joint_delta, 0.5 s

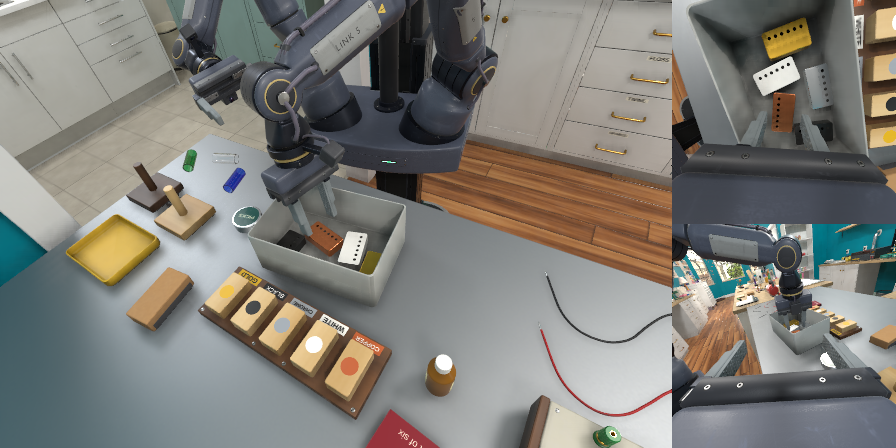R joints 32 1 4 129 72 71 49, 383 -167 177, 48 86 -15, 86 -50 -10, 110. L joints -29 46 -2 72 -28 74 104, 537 42 66, 8 18 -98, 92 -40 0, 48. Torso joints 431. Camera 889 276 502, -59 -34 -74, -38 92 -12

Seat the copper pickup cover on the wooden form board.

L508522492533495444515500
